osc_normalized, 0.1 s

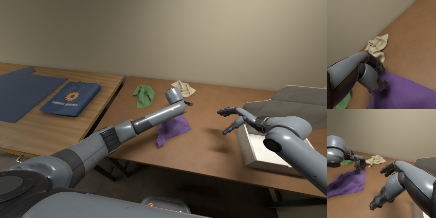R 488 -219 165, 4 58 -82, 100 4 8, 89, tips 16 -6 124, 28 100 125, 6 100 125, -17 100 121. L 658 4 40, -1 0 -100, -100 5 1, 28, tips 16 -24 123, 26 -69 124, 6 -69 124, -15 -69 121. Base. Head 9 49. Camera 127 12 625, 65 10 -75, 15 -99 0

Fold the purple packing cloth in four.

[0.000, 0.000, 0.000, 0.000, 0.000, 0.000, -0.86, 0.000, 0.000, 0.000, 0.000, 0.000, 0.000, 0.000, 0.000, 0.000, 0.000, 0.000, 0.000, 0.000, -0.001, -0.037, 0.000, 0.000, 0.000, 0.41, 0.000, 0.000, 0.000, 0.000, 0.000, 0.000, 0.000, 0.000, 0.000, 0.000, 0.000, 0.000, 0.000, 0.000, 0.000, 0.000, 0.000]
